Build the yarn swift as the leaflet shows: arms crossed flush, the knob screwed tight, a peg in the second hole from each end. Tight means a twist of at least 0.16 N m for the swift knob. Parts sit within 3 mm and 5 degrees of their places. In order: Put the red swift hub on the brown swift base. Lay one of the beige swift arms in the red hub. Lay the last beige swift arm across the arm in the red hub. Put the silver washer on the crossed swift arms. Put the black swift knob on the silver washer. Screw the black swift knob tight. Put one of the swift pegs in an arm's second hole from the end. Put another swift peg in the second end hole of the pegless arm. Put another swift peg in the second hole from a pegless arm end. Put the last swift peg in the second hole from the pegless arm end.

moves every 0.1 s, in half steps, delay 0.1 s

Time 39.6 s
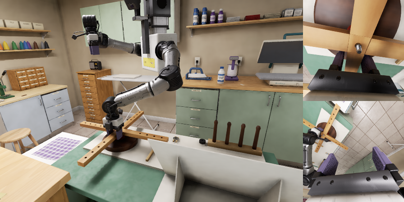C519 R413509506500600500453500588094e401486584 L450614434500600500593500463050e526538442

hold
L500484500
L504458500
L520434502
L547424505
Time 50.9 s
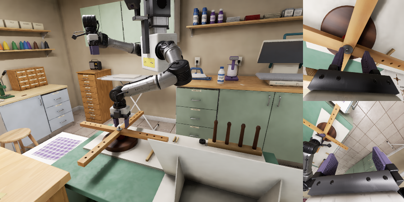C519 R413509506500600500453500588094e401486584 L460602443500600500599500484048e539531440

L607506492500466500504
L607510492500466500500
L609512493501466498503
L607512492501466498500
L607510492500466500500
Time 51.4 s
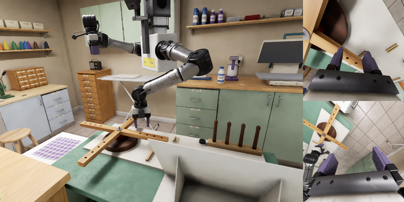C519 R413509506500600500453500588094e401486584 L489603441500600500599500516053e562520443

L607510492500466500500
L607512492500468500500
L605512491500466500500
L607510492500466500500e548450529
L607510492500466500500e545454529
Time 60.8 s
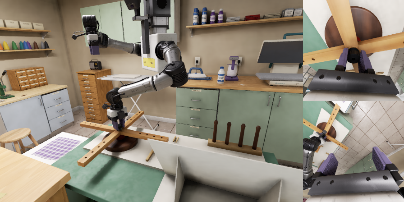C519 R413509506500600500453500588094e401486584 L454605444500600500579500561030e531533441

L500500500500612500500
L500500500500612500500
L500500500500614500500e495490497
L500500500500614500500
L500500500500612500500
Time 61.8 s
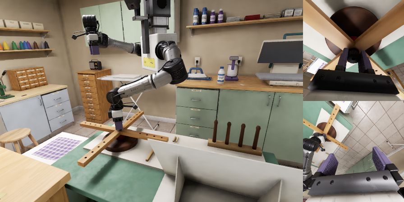C519 R413509506500600500453500588094e401486584 L454605444500600500514500401030e530530440

L500500500500614500500
L500500500500614500500e496490498
L500500500500612500500
L500500500500612500500
L500500500500612500500
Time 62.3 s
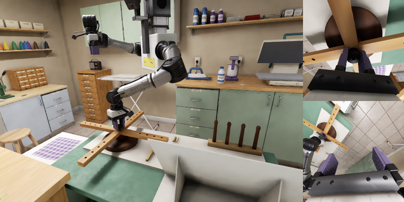C519 R413509506500600500453500588094e401486584 L454605444500600500421500438030e530528440

L500500500500614500500
L500500500500614500500e496490498
L500500500500614500500
L500500500500614500500
L500500500500612500500
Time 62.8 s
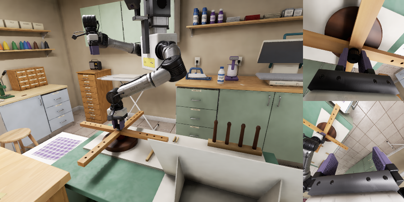C519 R413509506500600500453500588094e401486584 L454605444500600500407500538030e529527439

L500500500500612500500e498494499
L500500500500612500500
L500500500500588500500
L500500500500544500500
hold
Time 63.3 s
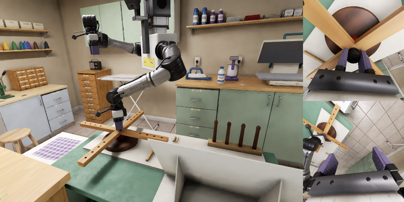C519 R413509506500600500453500588094e401486584 L454605444500600500472500596030e528526439

hold
L500500500500500500515
L500500500500500500512
hold
hold
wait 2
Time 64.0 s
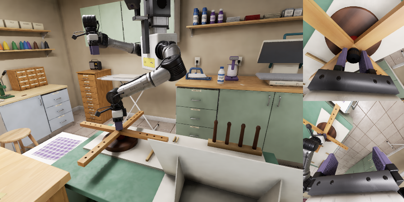C519 R413509506500600500453500588094e401486584 L454605444500600500474500597038e528526439

L500500500500492500500
L500500500500454500500
L500500500500414500500e500500500
L500500500500394500500
L500500500500390500500
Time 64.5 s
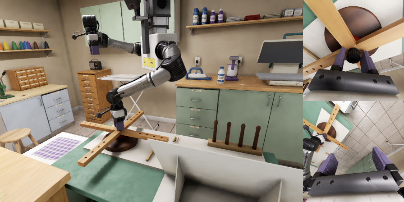C519 R413509506500600500453500588094e401486584 L454605444500600500445500583042e529526439

L500502500500388500500
L500500500500388500500e500502500
L500500500500390500500
L500498500500390500500
L500500500500390500500
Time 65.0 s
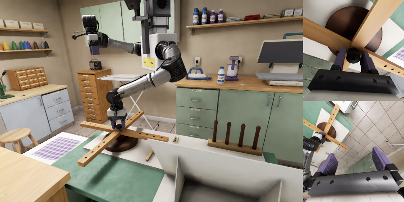C519 R413509506500600500453500588094e401486584 L454605444500600500400500496042e529527439

L500500500500390500500e500500500
L500500500500390500500
L500500500500388500500
L500500500500388500500
L500500500500390500500
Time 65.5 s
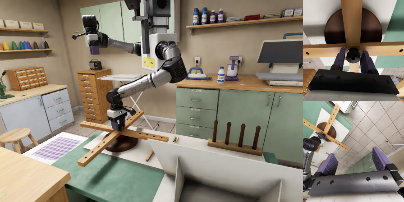C519 R413509506500600500453500588094e401486584 L454605444500600500452500412042e530528440

L500500500500390500500
L500502500500390500500e500500500
L500500500500390500500
L498498499500390500500
L500500500500390500500
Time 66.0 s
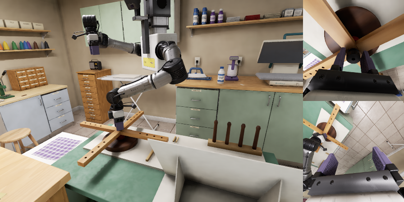C519 R413509506500600500453500588094e401486584 L454605444500600500550500413042e530530440

L500500500500388500500
L502500501500388500500e502504501
L500500500500390500500
L500500500500390500500
L500502500500388500500
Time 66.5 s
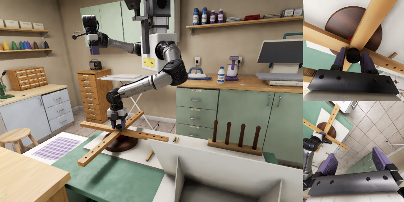C519 R413509506500600500453500588094e401486584 L454605444500600500600500498042e531532440

L500500500500390500500e502502501
L500500500500398500500
L500498500500434500500
hold
L500500500
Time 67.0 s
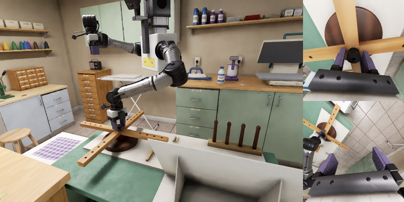C519 R413509506500600500453500588094e401486584 L454605444500600500564500577042e531533441

L500500500500500500474
hold
hold
hold
hold
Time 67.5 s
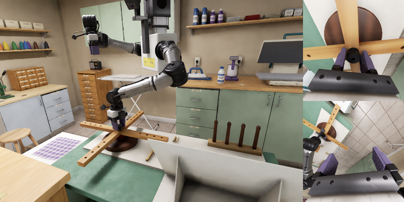C519 R413509506500600500453500588094e401486584 L454605444500600500563499578034e531533441

hold
L500500500500508500500
L500500500500546500500
L500500500500588500500
L500500500500606500500
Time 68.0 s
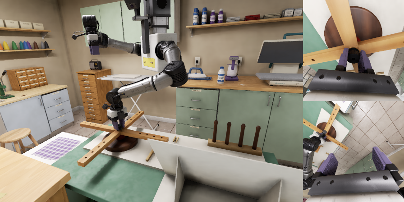C519 R413509506500600500453500588094e401486584 L454605444500600500579500562029e531533441

L500500500500610500500e499490497
L500500500500610500500
L500500500500610500500
L500500500500612500500
L500500500500612500500e496492498
